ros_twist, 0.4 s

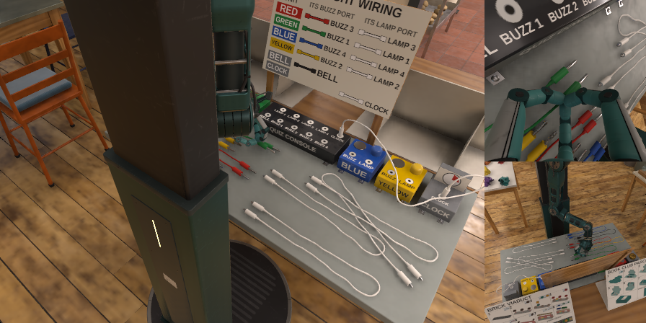R 288 56 30, -1 -51 -86, -87 -41 26, 1, tips 0 -10 136, 5 3 133, -9 5 137. Base. Camera -417 -411 781, 57 43 -70, 60 -80 1

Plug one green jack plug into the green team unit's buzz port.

twist: {linear: {x: 0.000, y: 0.037, z: 0.041}, angular: {x: 0.21, y: -0.15, z: -0.17}}
gripper: {position: 0.000}
thumb: {thumb_x: 0.000, thumb_y: 0.005, thumb_z: -0.003}
index: {index_x: -0.006, index_y: -0.003, index_z: -0.005}
middle: {middle_x: 0.008, middle_y: -0.005, middle_z: -0.005}
cmd_vel: {linear: {x: 0.000, y: 0.000}, angular: {z: 0.000}}
